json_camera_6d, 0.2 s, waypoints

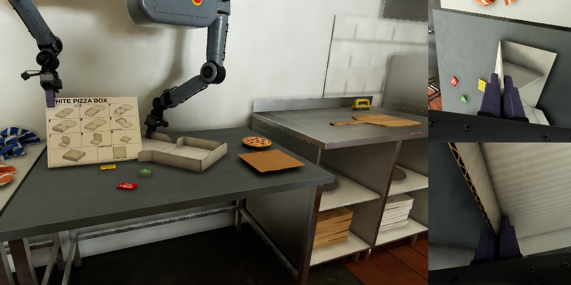R -372 -39 1497, -40 82 42, -46 21 -86, 8. L -704 -162 1135, 17 97 -16, -29 20 93, 8. Base. Camera 461, 2 -95 -31
{"right": {"position": [-0.372, -0.039, 1.497], "rotation": [0.788, 0.540, -0.294, -0.465, 0.208, -0.861], "gripper": 0.008}, "left": {"position": [-0.704, -0.162, 1.135], "rotation": [-0.941, 0.116, -0.318, -0.291, 0.203, 0.935], "gripper": 0.008}, "base": [0.000, 0.000, 0.000]}

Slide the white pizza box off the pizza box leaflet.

{"right": {"position": [-0.352, -0.027, 1.511], "rotation": [0.790, 0.523, -0.321, -0.505, 0.257, -0.824], "gripper": 0.000}, "left": {"position": [-0.710, -0.164, 1.127], "rotation": [-0.944, 0.113, -0.311, -0.284, 0.206, 0.937], "gripper": 0.000}, "base": [0.000, 0.000, 0.000]}
